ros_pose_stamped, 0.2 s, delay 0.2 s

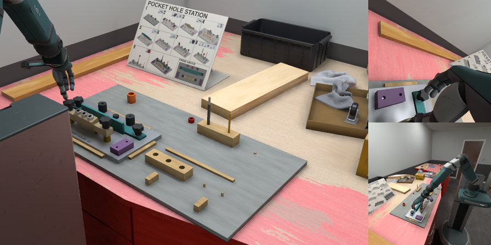R 384 -495 126, -6 -7 -100, 63 -78 2, 44, tips 15 18 124, 23 77 125, 6 76 125. Base. Camera -736 309 779, 53 -68 -50, -78 -62 1
pose: {position: {x: 0.3841, y: -0.4951, z: 0.1264}, orientation: {x: 0.942, y: 0.332, z: -0.039, w: 0.025}}
gripper: {position: 0.0439}
thumb: {thumb_x: 0.0154, thumb_y: 0.0177, thumb_z: 0.1240}
index: {index_x: 0.0235, index_y: 0.0768, index_z: 0.1253}
middle: {middle_x: 0.0061, middle_y: 0.0763, middle_z: 0.1250}
base: {forward: 0.0000, left: 0.0000, turn_left: 0.000}

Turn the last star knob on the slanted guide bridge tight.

pose: {position: {x: 0.3537, y: -0.4693, z: 0.1167}, orientation: {x: 0.851, y: 0.488, z: -0.170, w: 0.098}}
gripper: {position: 0.0442}
thumb: {thumb_x: 0.0150, thumb_y: 0.0172, thumb_z: 0.1240}
index: {index_x: 0.0234, index_y: 0.0765, index_z: 0.1247}
middle: {middle_x: 0.0060, middle_y: 0.0764, middle_z: 0.1249}
